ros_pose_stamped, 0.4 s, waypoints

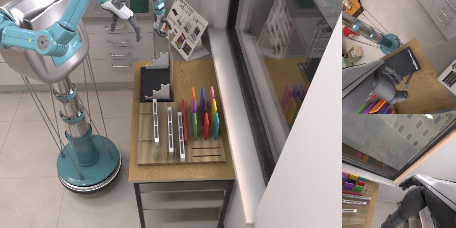R 538 -73 751, 0 0 -100, 100 0 0, 96, tips 15 -12 123, 21 106 124, 4 106 125. L 388 546 342, 52 42 -74, 46 59 66, 26, tips 15 -26 125, 21 -67 125, 4 -67 125. Base. Camera 1171 -928 1466, -31 59 -75, 89 46 0
right_pose: {position: {x: 0.5385, y: -0.0729, z: 0.7512}, orientation: {x: -0.707, y: -0.707, z: -0.001, w: 0.001}}
right_gripper: {position: 0.0960}
right_thumb: {thumb_x: 0.0150, thumb_y: -0.0120, thumb_z: 0.1231}
right_index: {index_x: 0.0212, index_y: 0.1056, index_z: 0.1243}
right_middle: {middle_x: 0.0040, middle_y: 0.1063, middle_z: 0.1253}
left_pose: {position: {x: 0.3881, y: 0.5458, z: 0.3416}, orientation: {x: 0.329, y: 0.874, z: 0.310, w: 0.179}}
left_gripper: {position: 0.0258}
left_thumb: {thumb_x: 0.0153, thumb_y: -0.0261, thumb_z: 0.1245}
left_index: {index_x: 0.0210, index_y: -0.0670, index_z: 0.1254}
left_middle: {middle_x: 0.0037, middle_y: -0.0668, middle_z: 0.1251}
base: {forward: 0.0000, left: 0.0000, turn_left: 0.000}

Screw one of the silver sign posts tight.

right_pose: {position: {x: 0.5385, y: -0.0729, z: 0.7512}, orientation: {x: -0.707, y: -0.707, z: -0.001, w: 0.000}}
left_pose: {position: {x: 0.3835, y: 0.5364, z: 0.3441}, orientation: {x: 0.141, y: 0.860, z: 0.423, w: 0.250}}
left_gripper: {position: 0.0259}
left_thumb: {thumb_x: 0.0152, thumb_y: -0.0262, thumb_z: 0.1245}
left_index: {index_x: 0.0209, index_y: -0.0670, index_z: 0.1254}
left_middle: {middle_x: 0.0037, middle_y: -0.0662, middle_z: 0.1244}
base: {forward: 0.0001, left: -0.0001, turn_left: 0.000}
